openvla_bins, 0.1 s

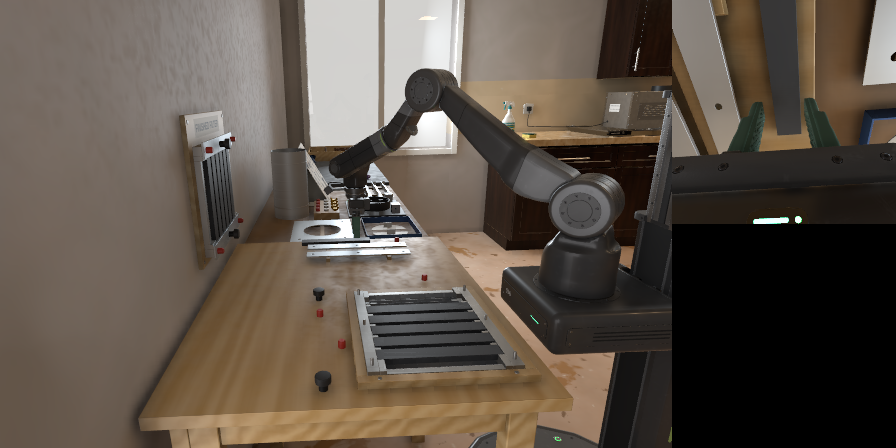R 66 26 1389, 3 96 28, -3 -28 96, 40. Base. Camera 464, -3 -96 -29

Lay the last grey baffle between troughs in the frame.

128 128 129 128 128 128 93 128 128 128
